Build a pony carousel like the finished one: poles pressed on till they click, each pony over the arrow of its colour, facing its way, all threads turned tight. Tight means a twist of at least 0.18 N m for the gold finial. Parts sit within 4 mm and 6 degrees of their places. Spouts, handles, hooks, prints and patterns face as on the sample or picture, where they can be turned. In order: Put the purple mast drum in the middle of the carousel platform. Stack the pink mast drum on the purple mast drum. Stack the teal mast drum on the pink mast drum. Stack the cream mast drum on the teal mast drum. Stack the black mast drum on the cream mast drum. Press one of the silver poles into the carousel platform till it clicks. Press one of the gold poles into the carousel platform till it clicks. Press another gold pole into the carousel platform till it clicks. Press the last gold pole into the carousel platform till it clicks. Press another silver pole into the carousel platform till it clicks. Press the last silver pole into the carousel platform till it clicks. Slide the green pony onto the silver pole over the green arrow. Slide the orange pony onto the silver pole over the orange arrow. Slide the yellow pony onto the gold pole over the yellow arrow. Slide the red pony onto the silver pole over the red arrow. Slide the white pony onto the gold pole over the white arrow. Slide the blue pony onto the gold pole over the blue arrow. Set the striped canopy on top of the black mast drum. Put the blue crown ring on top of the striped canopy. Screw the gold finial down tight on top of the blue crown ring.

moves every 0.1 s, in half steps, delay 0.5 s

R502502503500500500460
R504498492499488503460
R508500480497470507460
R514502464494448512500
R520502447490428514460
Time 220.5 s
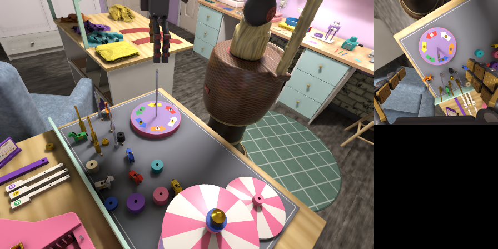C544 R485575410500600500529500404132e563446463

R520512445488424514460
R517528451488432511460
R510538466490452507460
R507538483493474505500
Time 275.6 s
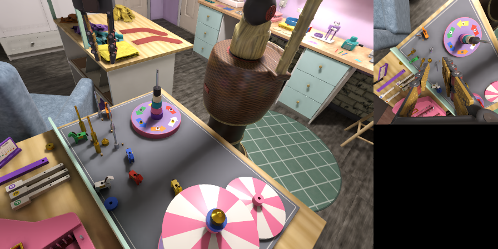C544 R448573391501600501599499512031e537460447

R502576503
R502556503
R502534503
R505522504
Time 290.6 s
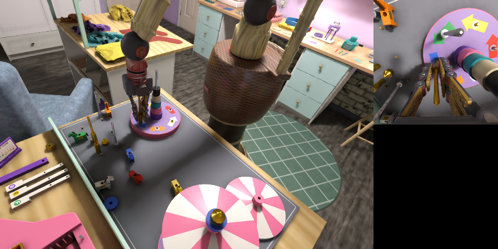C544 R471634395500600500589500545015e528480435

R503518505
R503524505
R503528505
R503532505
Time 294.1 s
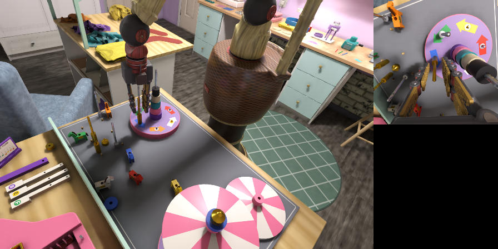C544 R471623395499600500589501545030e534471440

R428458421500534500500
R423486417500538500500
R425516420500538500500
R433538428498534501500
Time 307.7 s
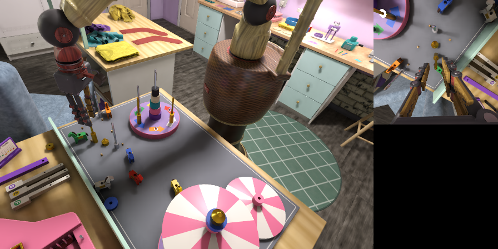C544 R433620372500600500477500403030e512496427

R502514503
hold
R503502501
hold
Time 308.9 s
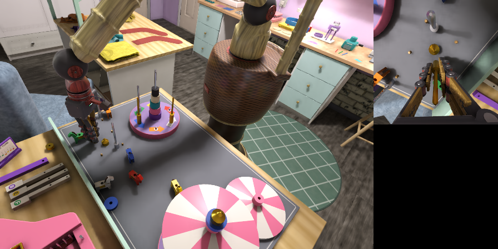C544 R433640372500600500477500403015e508508424

R530480620502494499500
R531496622502494499500
R534500623502494499500
R537498623502494499500
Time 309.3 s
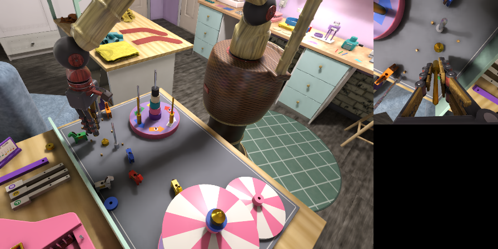C544 R434633377500600500478500402015e511499428

R544496620502494499500
R563496608502492499500
R582498587502492499500
R602498541502492499500
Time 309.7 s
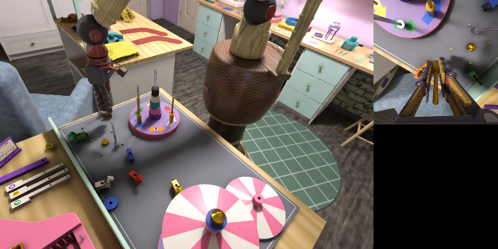C544 R441628402499600499482499402015e515485442

R613498497502492499500
R603500473502494499500
R584504466502496499500
R559506473501496497500
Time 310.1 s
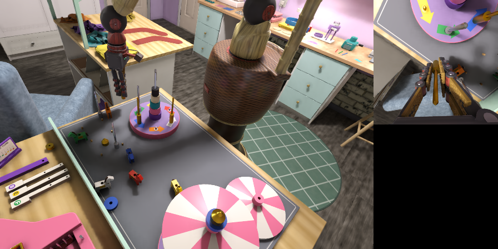C544 R450627427499600499487499401015e520477455

R539508485
R523508494
R513510498
R507506500
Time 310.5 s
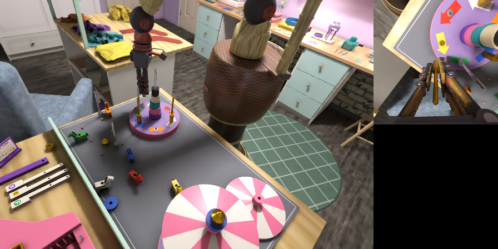C544 R472627430499600500493500400015e532469456

hold
hold
hold
R500502500
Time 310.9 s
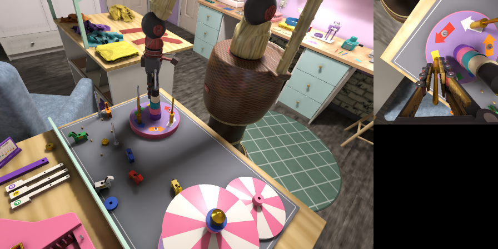C544 R481628426500600500494500400015e535469453

R497504499
hold
R499502503
R501506502
R501510502
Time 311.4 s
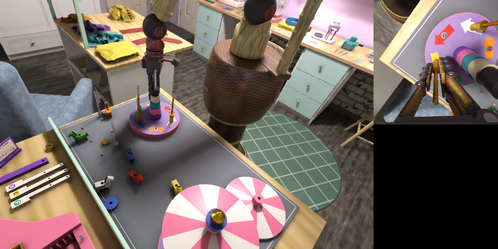C544 R482629425500600500494500400015e535469453

R501514502
R502516503
R504520502
R504520502
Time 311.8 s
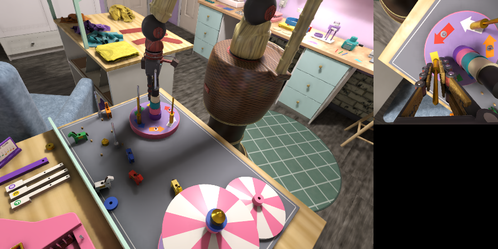C544 R481630425500600500494500400015e534470452

R501514502
hold
hold
R504516502
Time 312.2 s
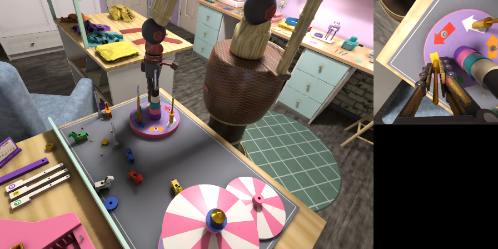C544 R481633425500600500494500400015e532471451

R505520504
R507526503
R508530504
R508534504
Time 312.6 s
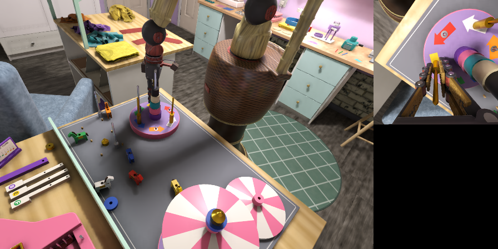C544 R481634425500600500494500400015e531472451

R508538504
R508542504
R508546504
R501502502
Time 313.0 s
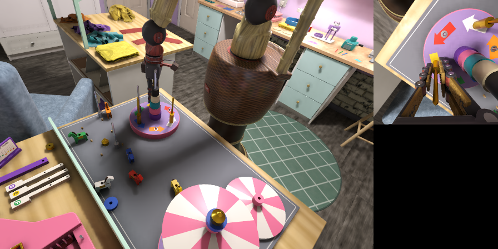C544 R481634425500600500494500400015e531473451

hold
hold
R508502504
hold
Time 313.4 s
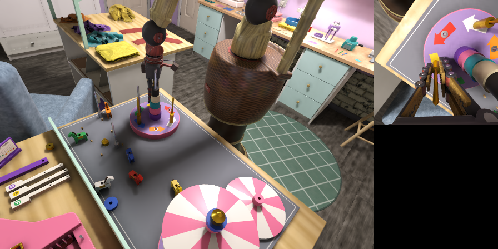C544 R481634425500600500494500400015e531473450

hold
R504500502
hold
hold
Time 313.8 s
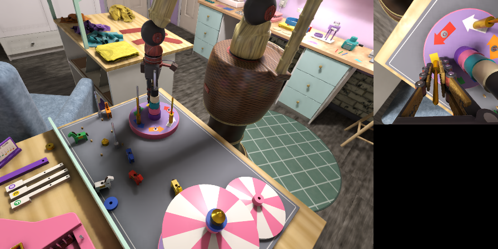C544 R481634425500600500494500400015e531472451

hold
hold
hold
hold
hold
hold
R502500503500500500515
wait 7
R504490502
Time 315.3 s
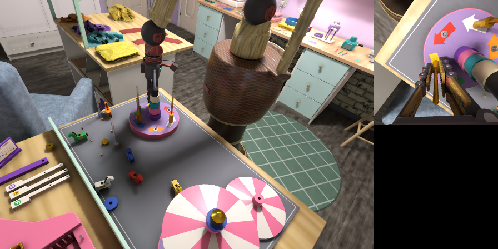C544 R481634425500600500494500400017e531472451

R507466503
R507434503
R504404502
R501384502
R498376501
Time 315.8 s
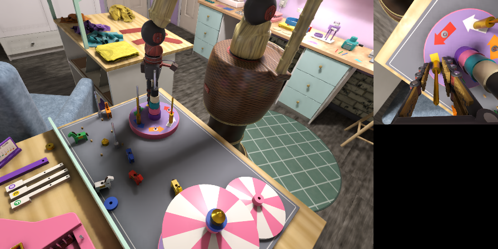C544 R481634425500600500494500400030e531472451

R491378497500498500500
R478380489499494498500
R459400472501488497500
R435440448502480499500
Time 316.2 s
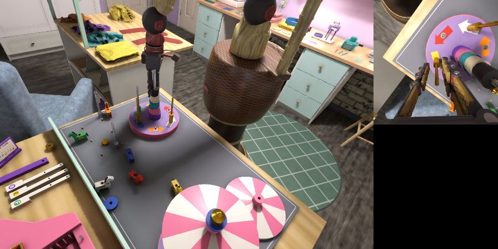C544 R482621425500600500494500400030e540464455

R426478422502474499500
R436496401500472500500
R452500389500472500500
R467500386498472501500
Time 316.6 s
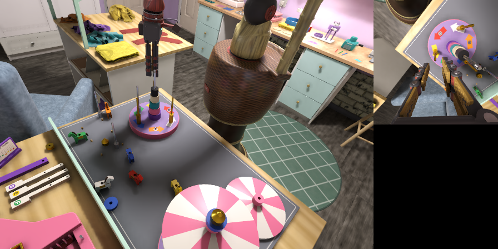C544 R481599425499600500496500400030e553453462

R473504387498472501500
R475514391498474501500
R476530399498476501500
R479552414497480502500
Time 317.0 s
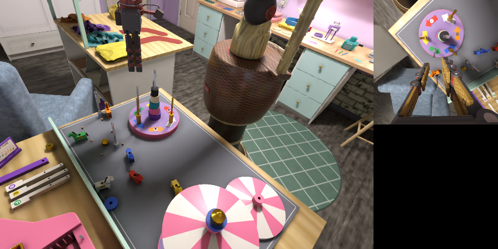C544 R465587408500600500514500401030e545456454

R487566436496484501500
R494574463497490499500
R497566482
R502552496
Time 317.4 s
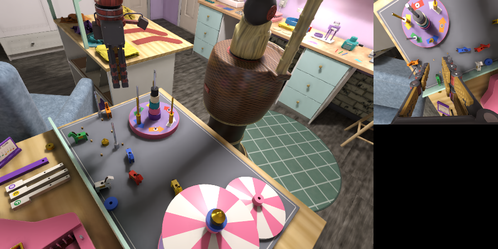C544 R459587386500600501531501405030e536465440

R503534501
R502522503
R502512503
hold
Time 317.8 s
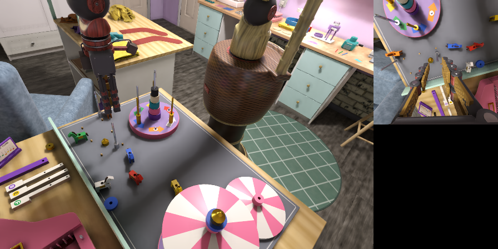C544 R455601368501600501545500411030e529476429

hold
hold
R498526501
R497556499
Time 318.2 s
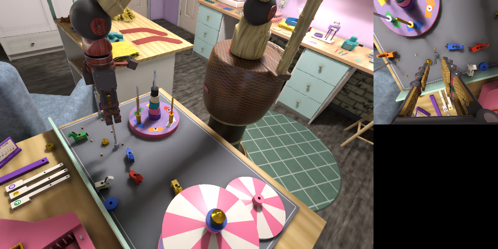C544 R455609367501600500545500411030e526481427

R498584501
R500592500499498503500
R505592504
R505582504498500501500
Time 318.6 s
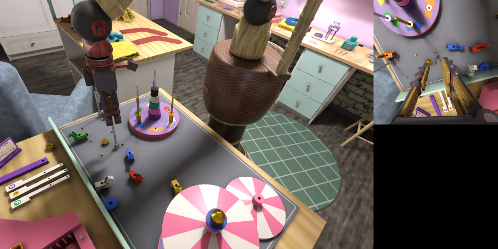C544 R454610367500600500545500411030e526481427

R502562503
R502544503498500501470
R502526503
R502516503
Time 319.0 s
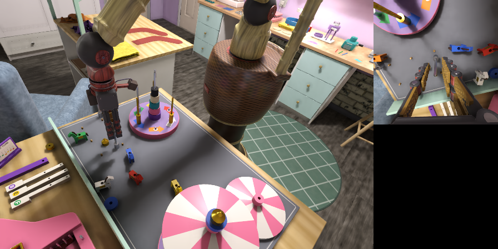C544 R453626367500600500545500411030e522490423

hold
hold
hold
hold
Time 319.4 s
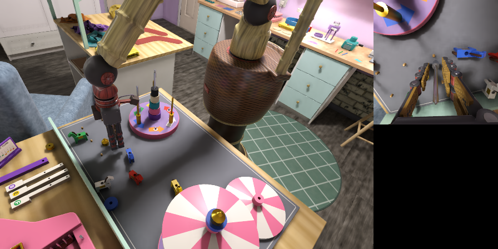C544 R454640367500600500545500411030e518499420

hold
hold
R504476502
R509452506
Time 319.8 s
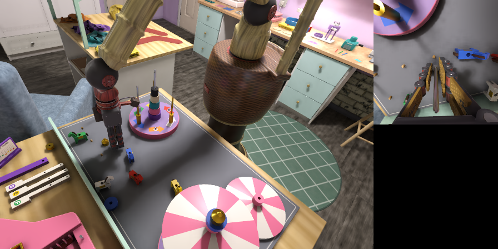C544 R454642367500600500545500411016e518500420

R526428516
R549424532
R574438546
R590466557
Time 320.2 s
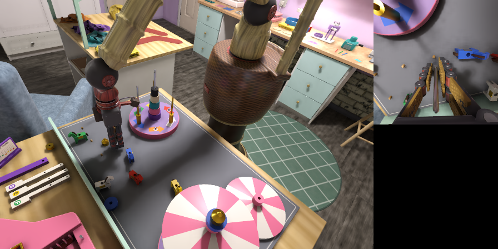C544 R454642367500600500545500411015e518500420

R594490559
R590502557
R577512548
R561516538
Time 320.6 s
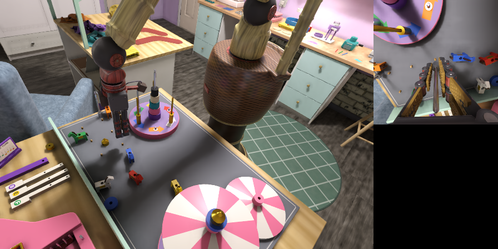C544 R461628371499600499545499411015e524488425

R540518526
R524520517
R511516509
R505514504
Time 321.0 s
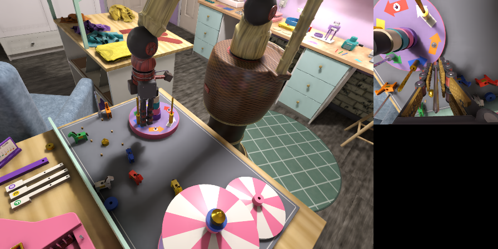C544 R480626384499600499545500411015e535476432

hold
hold
hold
hold
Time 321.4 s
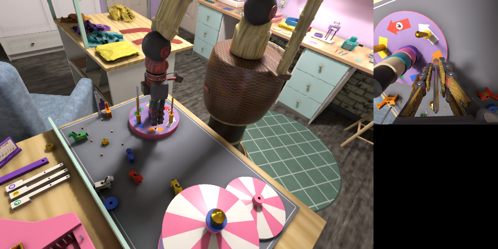C544 R487630388500600500545500411015e538474433

R501504502
R501508502
R503512501
R503512501
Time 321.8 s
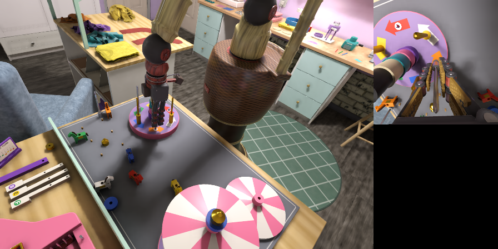C544 R488631388500600500545500411015e537475432

R501514502
R501514502
R502518503
R502520503
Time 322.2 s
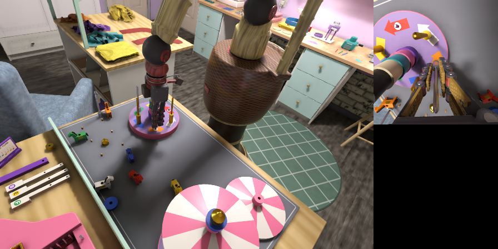C544 R488632388500600500545500411015e537476432

hold
R504514502
hold
hold
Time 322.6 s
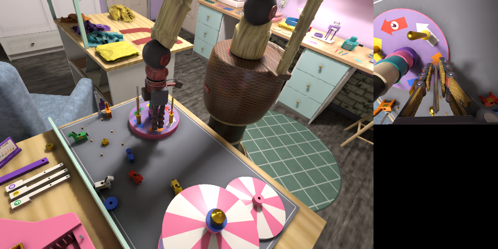C544 R487635388500600500545500411015e536478431

R503518505
R505522507
R505526507
R506530508
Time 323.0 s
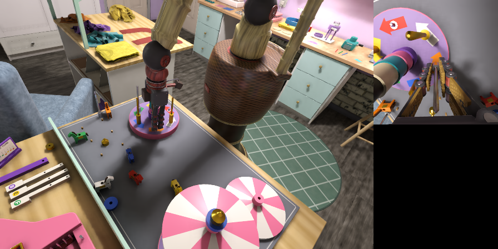C544 R487636388500600500545500411015e535479430

R506534508
R506540508
R506544508
R506546508
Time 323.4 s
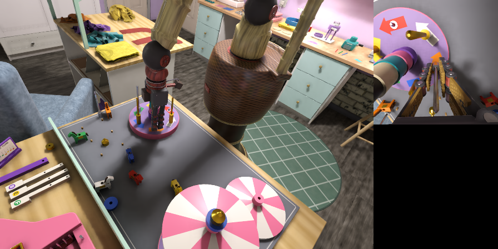C544 R487636388500600499546499411015e535479430

R505552511
R501502502500500500500
R502502503502500499500
hold
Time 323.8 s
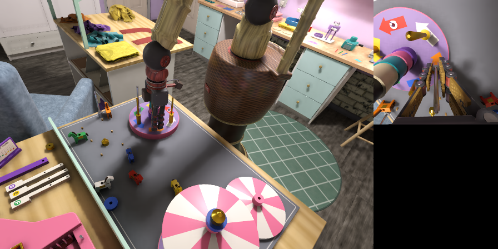C544 R487636388499600499546499411015e534479430

hold
hold
hold
R503500505500500500500
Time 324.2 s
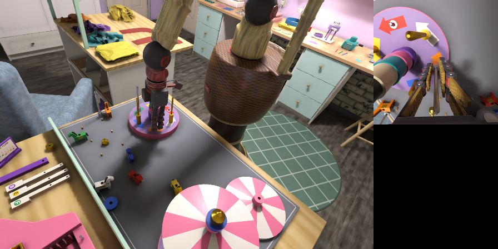C544 R487636388499600499546499411015e534479430

hold
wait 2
R502500503
hold
hold
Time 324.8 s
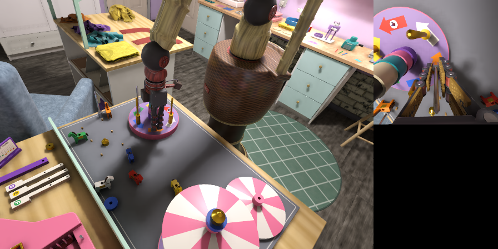C544 R487636388500600499546499411015e535479431

hold
R502500503500500500515
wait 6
R504482502
R506458505501500502500
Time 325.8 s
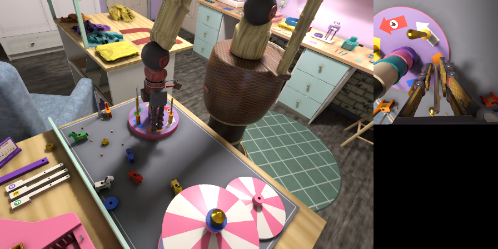C544 R487636388500600499546499411018e535479431

R505424504
R504398502
R501382502
R500378500
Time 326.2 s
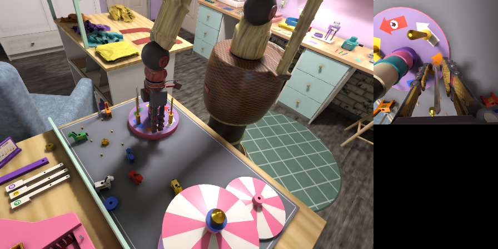C544 R487636388500600499546499411030e535479430

R491378504502502496500
R479382508504506495500
R447410518504514492500
R415448528505522487500
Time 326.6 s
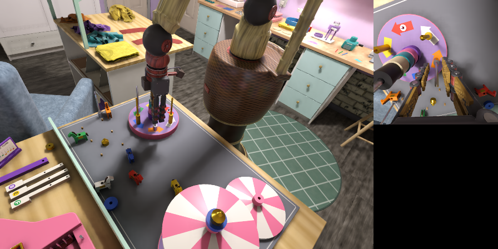C544 R488625388499600500546500411030e541469436

R391480536506526481500
R384496539506528481500
R385500541506530481500
R388500542505530482500
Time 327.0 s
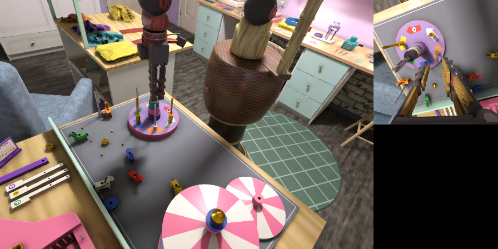C544 R486596389501600500544500410030e550458445

R389500540503528483500
R389504540503528483500
R401522537501524484500
R420546532499520488500
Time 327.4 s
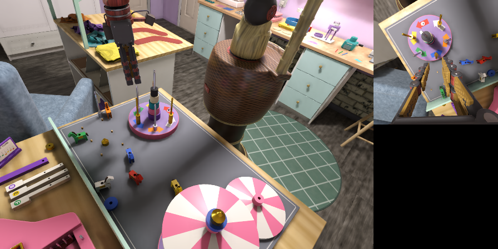C544 R464589395513599503527499404030e535463445

R449564521500514493500
R479570512501508497500
R498562504
R504544502
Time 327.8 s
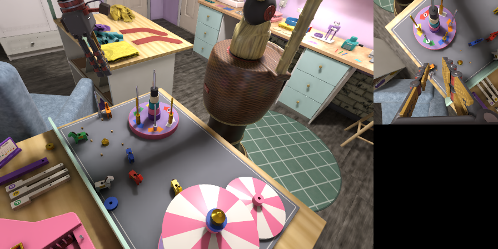C544 R439588403528596502506500400030e514478445

R501528502498500501500
R499520503
hold
R504504502
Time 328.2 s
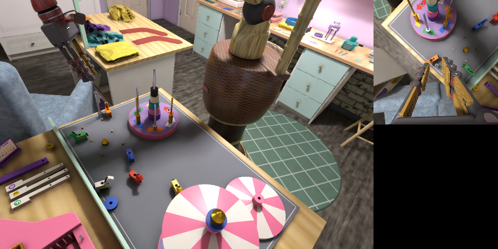C544 R426601407535594499495501400030e500495446

hold
hold
R501518502
R499542503
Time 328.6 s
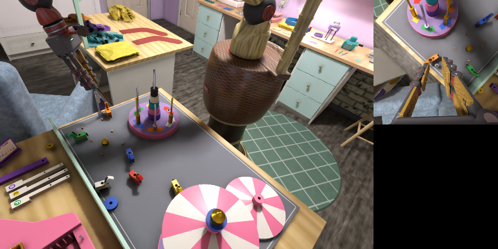C544 R426608407535594498495500400030e498499446

R501568502
R501580502
R504586502
R502582503
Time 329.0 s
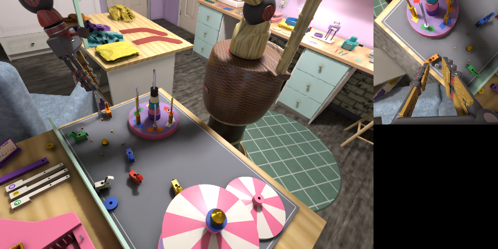C544 R426608407535594498495500400030e498498446

R502570503
R504558502
R503542501
R504530502499500503470
